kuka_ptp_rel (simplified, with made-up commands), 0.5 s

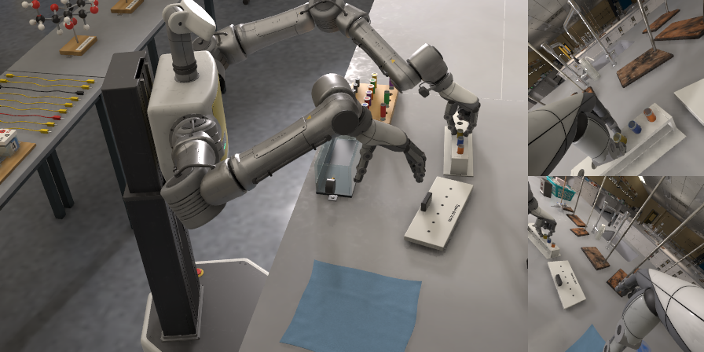R joints 100 107 -72 90 -76 79 -172, 521 -499 303, 0 0 -100, 100 0 0, 104, tips 9 -10 133, 25 112 135, 7 113 135, -11 113 131. L joints 107 27 -103 73 84 -46 60, 801 -59 80, 0 0 -100, -95 30 0, 7, tips 16 -34 134, 18 -65 136, 7 -49 67, -11 -47 60. Torso joints 642. Base. Camera 331 -1611 1184, -5 79 -61, 100 -1 -9

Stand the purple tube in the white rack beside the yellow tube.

R: PTP_REL {A1 0.04, A2 -0.01, A3 0.03, A4 0.08, A5 -0.04, A6 0.05, A7 0.09}
L: PTP_REL {A1 4.92, A2 5.29, A3 2.40, A4 2.95, A5 5.61, A6 -4.09, A7 -4.57}
L: GRIP(16.2)
L: SET_thumb({thumb_x -1.1, thumb_y 5.7, thumb_z 0.0})
L: SET_index({index_x -1.1, index_y -9.3, index_z 0.3})
L: SET_middle({middle_x 0.1, middle_y 1.3, middle_z 6.4})
L: SET_ring({ring_x 0.0, ring_y 1.5, ring_z 8.4})
